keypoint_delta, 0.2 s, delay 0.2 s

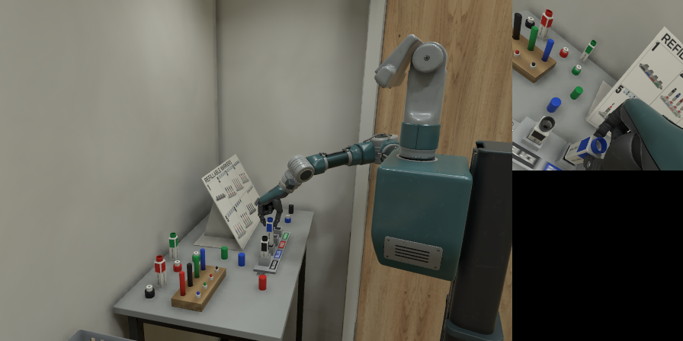R 50 492 1134, 3 100 -2, -97 3 25, 11, tips 15 27 124, 15 61 126, 7 45 63, -10 42 56, -22 42 51. Base. Camera 617, 0 26 97, 100 -1 0

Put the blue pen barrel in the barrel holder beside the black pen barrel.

R500508501489501503510501498t501513497i502488496m500499501r500500500l500500500 B500500500
